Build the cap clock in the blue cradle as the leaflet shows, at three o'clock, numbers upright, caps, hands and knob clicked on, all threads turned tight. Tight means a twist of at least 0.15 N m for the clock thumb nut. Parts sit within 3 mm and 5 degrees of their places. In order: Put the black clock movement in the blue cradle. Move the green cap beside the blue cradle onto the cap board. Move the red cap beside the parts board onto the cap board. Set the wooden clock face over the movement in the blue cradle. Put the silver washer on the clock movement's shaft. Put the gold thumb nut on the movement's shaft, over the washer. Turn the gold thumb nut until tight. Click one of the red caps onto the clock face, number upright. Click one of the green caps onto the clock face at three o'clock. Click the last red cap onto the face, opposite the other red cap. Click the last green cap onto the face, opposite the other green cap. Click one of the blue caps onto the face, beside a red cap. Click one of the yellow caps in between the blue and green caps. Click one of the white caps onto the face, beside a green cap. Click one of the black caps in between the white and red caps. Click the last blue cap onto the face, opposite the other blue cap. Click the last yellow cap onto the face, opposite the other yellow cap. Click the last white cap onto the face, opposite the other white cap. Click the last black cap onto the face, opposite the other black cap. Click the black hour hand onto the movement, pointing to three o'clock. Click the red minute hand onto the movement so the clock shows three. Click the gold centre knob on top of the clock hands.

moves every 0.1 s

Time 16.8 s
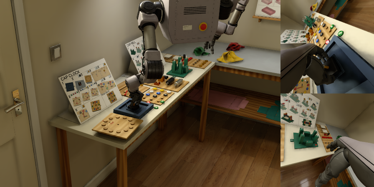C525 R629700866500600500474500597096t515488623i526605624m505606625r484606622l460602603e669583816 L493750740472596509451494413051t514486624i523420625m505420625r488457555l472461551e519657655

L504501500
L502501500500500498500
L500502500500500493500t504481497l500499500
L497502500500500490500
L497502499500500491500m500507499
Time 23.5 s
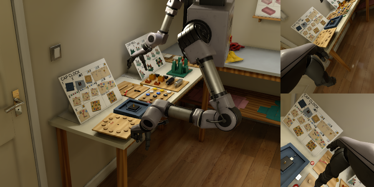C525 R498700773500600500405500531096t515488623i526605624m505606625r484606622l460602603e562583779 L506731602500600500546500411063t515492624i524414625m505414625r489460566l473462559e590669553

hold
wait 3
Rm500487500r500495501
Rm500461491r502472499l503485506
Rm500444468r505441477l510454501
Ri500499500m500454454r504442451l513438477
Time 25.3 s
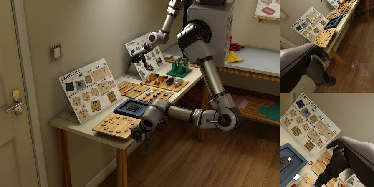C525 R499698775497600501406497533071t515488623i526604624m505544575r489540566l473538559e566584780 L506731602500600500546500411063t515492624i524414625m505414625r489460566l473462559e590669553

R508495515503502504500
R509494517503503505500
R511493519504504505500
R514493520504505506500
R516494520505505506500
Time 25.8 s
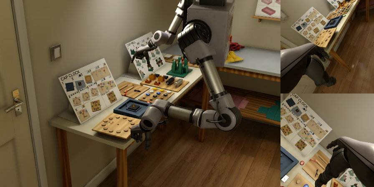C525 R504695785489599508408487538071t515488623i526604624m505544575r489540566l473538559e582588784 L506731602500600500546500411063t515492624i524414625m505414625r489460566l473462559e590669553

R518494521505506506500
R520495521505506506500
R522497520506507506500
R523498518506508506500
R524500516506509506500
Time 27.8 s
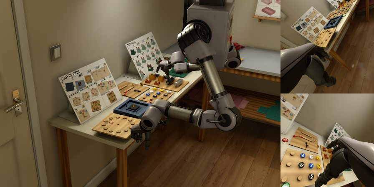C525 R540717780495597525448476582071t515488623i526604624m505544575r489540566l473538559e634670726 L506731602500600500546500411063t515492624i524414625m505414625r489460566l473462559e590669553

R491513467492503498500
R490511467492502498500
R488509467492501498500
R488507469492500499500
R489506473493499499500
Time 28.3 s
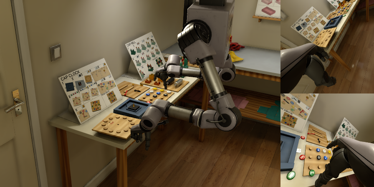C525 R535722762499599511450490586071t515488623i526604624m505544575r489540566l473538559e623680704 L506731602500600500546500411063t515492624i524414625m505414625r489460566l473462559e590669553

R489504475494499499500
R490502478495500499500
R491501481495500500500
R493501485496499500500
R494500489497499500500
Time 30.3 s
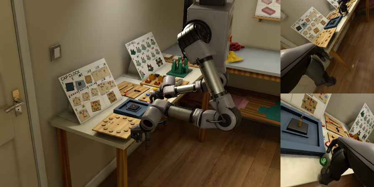C525 R529756749500600500449500586032t515513613i523576610m505544575r489540566l473538559e611684693 L506731602500600500546500411063t515492624i524414625m505414625r489460566l473462559e590669553

Rt500504495i500497499
Rt500504499
hold
R500502500t500505499i500497499m500500498r500500499l500500499
R500506501t500501500i500499500m500500499r500500499l500499500
R500509501t500501500r500499500l500500501
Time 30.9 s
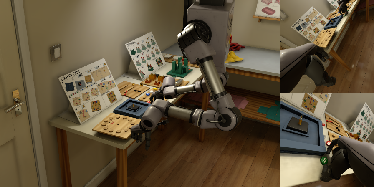C525 R529757749500600500449500586022t515521608i523571609m505544573r489540565l473537559e611684693 L506731602500600500546500411063t515492624i524414625m505414625r489460566l473462559e590669553

R500510501m500500501r500500501l500500501
R500508500i500501500
hold
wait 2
Rt500504500i500496500
Rt500505500i500495500
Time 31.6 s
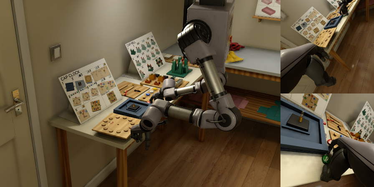C525 R529760749500600500449500586021t515521609i523572609m505544574r489540567l473537560e610684693 L506731602500600500546500411063t515492624i524414625m505414625r489460566l473462559e590669553

hold
Ri500495500
Ri500495500
Rt500501500i500495500
Rt500498500i500499500
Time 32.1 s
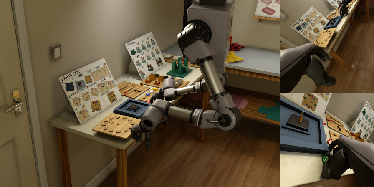C525 R529760749500600500449500586014t515525609i523565610m505544574r489540567l473537560e610684693 L506731602500600500546500411063t515492624i524414625m505414625r489460566l473462559e590669553

Rt501502499i500498499m500500499r500500498l500500499
Ri500498498m500500497r500500497l500500497
Rt501505498i500496498r500500497
Rt500505499i500496499m500500497r500500497l500500497
Rt500504499m500500497
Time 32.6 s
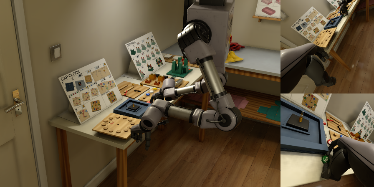C525 R529760749500600500449500586013t516526608i522564609m505544571r489540563l473538556e610684693 L506731602500600500546500411063t515492624i524414625m505414625r489460566l473462559e590669553

Rt500505499i500495499m500500497r500501498l500501498
Rm500500497r500501498
Ri500495498r500501498l500501498
Rt501506498i500494498m500500498r500501498
hold
Rt501508497i500492497m500501498r500501498l500501498
hold
R500500500t501509497i499491496m500501498r500501498l500501498
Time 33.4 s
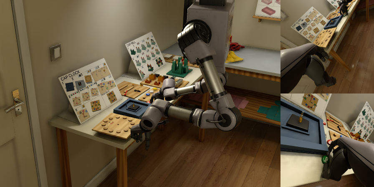C525 R529760749500600500449500586013t515526608i522563610m505545565r488542558l472539552e610684693 L506731602500600500546500411063t515492624i524414625m505414625r489460566l473462559e590669553

R501493502
R502482506
R506477518m500500498r500500499
R512480532
R516487542
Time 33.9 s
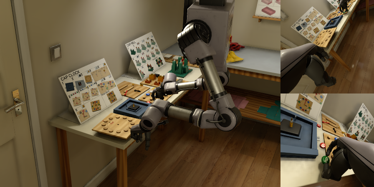C525 R532752757500600500449500586013t515526609i522563610m505545563r488543556l472540551e615683700 L506731602500600500546500411063t515492624i524414625m505414625r489460566l473462559e590669553

R516493545
R516499544
R516506544
R512509532
R505507514500500500500
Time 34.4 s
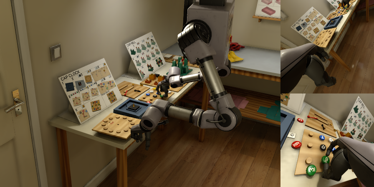C525 R540752779500600500449500586013t515526609i522563610m505545563r488543556l472540551e621678720 L506731603500600500546500411063t515492624i524414625m505414625r489460566l473462559e590669553

R501505501
hold
hold
hold
R499502500
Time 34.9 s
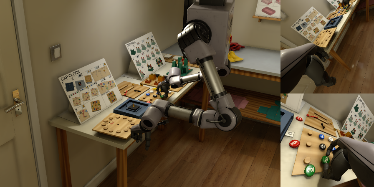C525 R540753779500600500449500586013t515526609i522563610m505545563r488543556l472540551e620678721 L506731602500600500546500411063t515492624i524414625m505414625r489460566l473462559e590669553

R500504500
R500505500
R500506500
R500506500
R500505500
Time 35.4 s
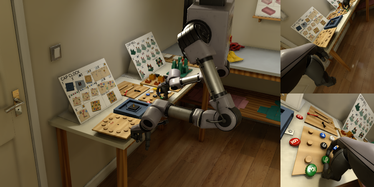C525 R540756779500600500449500586013t515526609i522563610m505545563r488543556l472540551e619679720 L506731602500600500546500411063t515492624i524414625m505414625r489460566l473462559e590669553

hold
R500500500
hold
hold
hold
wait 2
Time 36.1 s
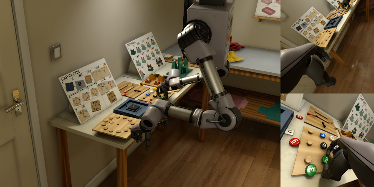C525 R540756779500600500449500586013t515526609i522563610m505545563r488543556l472540551e619679720 L506731602500600500546500411063t515492624i524414625m505414625r489460566l473462559e590669553

Rt501505498i500495498
Rt500501500i500499500
Rt500499500i500501500
hold
Rt500498500i500502500
Rt500498500i500502500
Rt500495500i500505500
Rt500496500i500506500m500499505r500498504l500499503
Rt501499500m500498507r500497506l501498505
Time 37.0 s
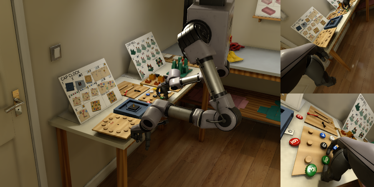C525 R540756779500600500449500586021t515521609i523569610m505545563r488542557l472540552e619679720 L506731602500600500546500411063t515492624i524414625m505414625r489460566l473462559e590669553

Rm500499508r500497507l501498506
Rm500500506r500499505
Rm500500504r500500504l500500503
Rm500500503
hold
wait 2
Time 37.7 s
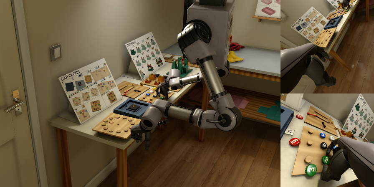C525 R540756779500600500449500586020t516522609i523571610m505543574r489540566l473538559e619679720 L506731602500600500546500411063t515492624i524414625m505414625r489460566l473462559e590669553

R496495500
R485486500500499500500
R469481501500497500500
R453486501500496500500
R443493501500495500500
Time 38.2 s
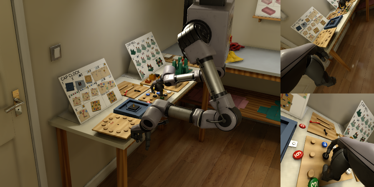C525 R528750780500600500446500584020t516522609i523571610m505543574r489540566l473538559e611682720 L506731602500600500546500411063t515492624i524414625m505414625r489460566l473462559e590669553

R438497501500494500500
R439500502500494500500
R440502502501495500500
R441505501501495500500
R442512501500495500500
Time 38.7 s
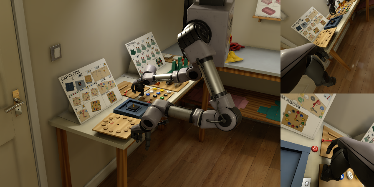C525 R496751780500600500438500578020t516522609i523571610m505543574r489540566l473538559e578683719 L506731602500600500546500411063t515492624i524414625m505414625r489460566l473462559e590669553

R455514501500496500500
R478510500
R496507499
hold
hold
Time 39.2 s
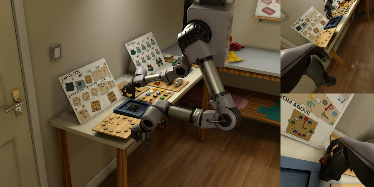C525 R484756780501600500435500576020t516522609i523571610m505543574r489540566l473538559e563679720 L507731602500600500546500411063t515492624i524414625m505414625r489460566l473462559e590669553

hold
hold
hold
R501504501
R501508500
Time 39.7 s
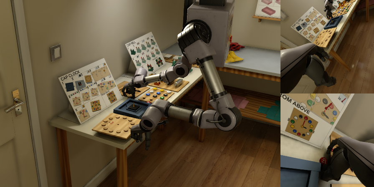C525 R484757780500600500435500576020t516522609i523571610m505543574r489540566l473538559e563679720 L506731602500600500546500411063t515492624i524414625m505414625r489460566l473462559e590669553

R501509500
R501509499t500502500i500498500
R500506500500499500500t500505500i500495500
hold
Ri500495500
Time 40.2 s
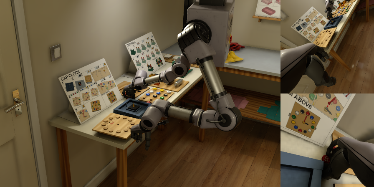C525 R484760780500600500434500576014t516526609i523567610m505543574r489540566l473538559e561678721 L506731602500600500546500411063t515492624i524414625m505414625r489460566l473462559e590669553

Ri500495500
Rt500497500i500499500
Rt500500499i500497498m500500499r500500499
Rt501502498m500500497r500500497l500500498
Rt501505498i500495498
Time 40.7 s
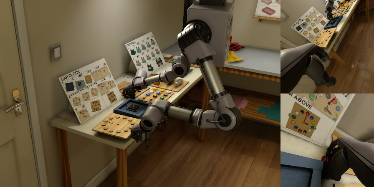C525 R484760780500600500434500576014t516525608i522564609m505544573r489540565l473538559e561678721 L506731602500600500546500411063t515492624i524414625m505414625r489460566l473462559e590669553

Rt500504499m500500497r500500497l500500497
Rm500500497r500501498
Rt500504499i499495498m500500497r500501498l500501498
Rt501505499m500500497r500501498l500501498
Ri500494498m500500497r500501497
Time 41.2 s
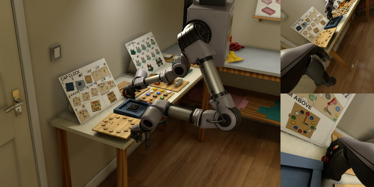C525 R484759780500600500435500576012t515526608i522563609m505544568r488541561l473539555e561678721 L506731602500600500546500411063t515492624i524414625m505414625r489460566l473462559e590669553

Rt501506498i500493497l500501498
Rt501507498m500501498r500501498l500501498
hold
Rt501508497i499492496m500501498r500501498l500501498
R501498500500501500500
R505488500500505500500
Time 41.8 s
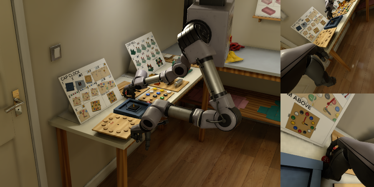C525 R484759780500600500435500576013t515526608i522563609m505545564r488543557l472540552e562678720 L506731602500600500546500411063t515492624i524414625m505414625r489460566l473462559e590669553

R510478500500511500500
R518479500500520500500
R524485500500528500500
R527491499500532500500
R528495499500533500500
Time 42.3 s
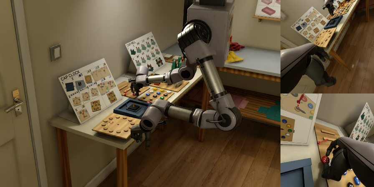C525 R495750780499600500475500597013t515526608i522563609m505545564r488543557l472540551e570682716 L506731602500600500546500411063t515492624i524414625m505414625r489460566l473462559e590669553

R528498500500533500500
R528500501500532499500
R528504500500533499500
R526508500500530499500
R516509500500519499500
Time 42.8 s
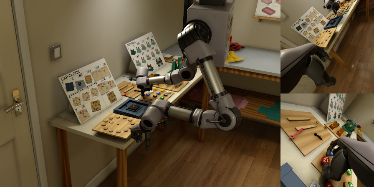C525 R510752780499600500530500595013t515526608i522563609m505545564r488543557l472540551e571683715 L506731602500600500546500411063t515492624i524414625m505414625r489460566l473462559e590669553

R506507500
hold
hold
hold
R500501500
R500503500
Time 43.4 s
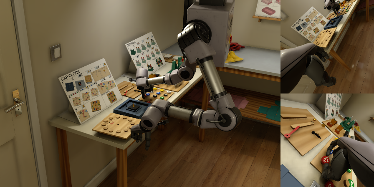C525 R510753780500600500533500595013t515526608i522563609m505545564r488543557l472540551e569682715 L506731602500600500546500411063t515492624i524414625m505414625r489460566l473462559e590669553

R500505500
R500506500
R500506500
R500506500
R500504500
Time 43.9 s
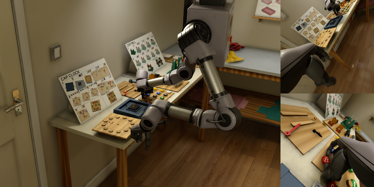C525 R510756780500600500533500595013t514526608i522563609m505545564r488543557l472540551e568682715 L506731602500600500546500411063t515492624i524414625m505414625r489460566l473462559e590669553

R500500500
hold
hold
hold
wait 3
Lt500502501i500498501m500504499
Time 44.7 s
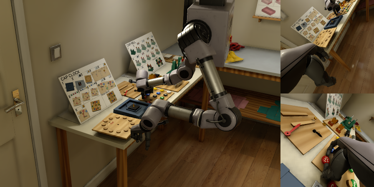C525 R510756780500600500532500595013t515526608i522563609m505545564r488543557l472540551e568682715 L506731602500600500546500411063t515492624i524414625m505414625r489460566l473462559e590669553

Lt500508501i501492501m500518491
Lt500514500i501487501m500538471
Lt500517498i501487499m500534459
Li501490498m500521461
hold
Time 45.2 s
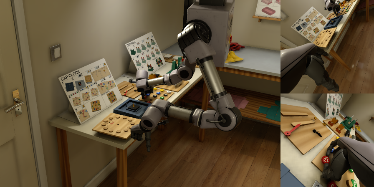C525 R510756780500600500532500595013t515526608i522563609m505545564r488543557l472540551e568682715 L506731602500600500546500411066t515508624i525400626m505453590r489460566l473462559e590669553

Rt503508497i499492497m500500499r500500499 Lm500502491
Lt500501500m500501497
Lt500501500
Lm500500499
Rt502506498i500493497 L499500501t500496501i500499500
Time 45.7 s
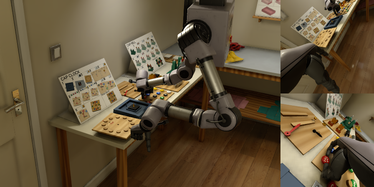C525 R510756780500600500532500595013t515526608i522563610m505545563r488543556l472540551e568682715 L506731602500600500546500411069t515512623i525399626m505457574r489460566l473462559e590669553

Rt501502499i500497499 L495501507501503500500t500497501i500501500
Rt500499500i500501500 L489502514501506500500t500491503i499507502m500500498r500500498l500500499
L486502518501507500500t500495501i500501500m500500501r500499500l500500501
Rt500499500 L485502519502507501500t500495500i500502499m500500501r500500501
Rt500498500i500502500 L485502519502507500500m500500501r500500501l500500501
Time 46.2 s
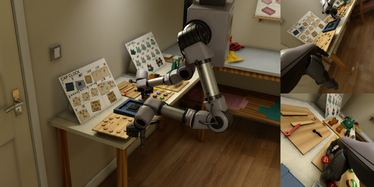C525 R510756780500600500532500595014t515525608i522564610m505545563r488543556l472540551e568682715 L500732610499600502536503407058t515503625i525403627m505457575r489460566l473462560e584676561

Rt500497500i500503500 L485502519502508500500t500498500i500504499
Rt500495500i501507500m500499503r500499503l500499502 L485502519501508500500t500496500
R500498499t500499500i500503500m500500506r500498506l501498505 L486502519501507500500t500494500i500506500
R499486495501496500500t500499500i500504500m500500506r500497507l501498506 L485502519502507500500t500492496
R496474490501490500500m500500506r500499506l500499505 L485502519502507500500t500496498i500505498
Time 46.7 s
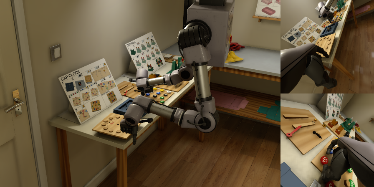C525 R510752779500600501529499596021t515522608i523570610m505544569r489540562l473538557e570682715 L492733620500600505523505403047t515495623i524410626m505457574r489460566l473462560e574682574

R492473479501480500500t500499500i500503500m500499505r500500504l500499503 L485502518502507500500t500496495i500505496
R489478471501470500500i500501500m500499504r500500503 L486502519502507500500t500495493i500506492
R488485467502466500500t500498500i500502500l500500501 L486501518501507500500t500495493i500507489
R488489466502465500500t500499500i500501500m500500501l500500501 L486501519501508500500t500496493i500504493
R487491467502465501500t500498500i500502500 L485502519502508500500t500496493i500504493
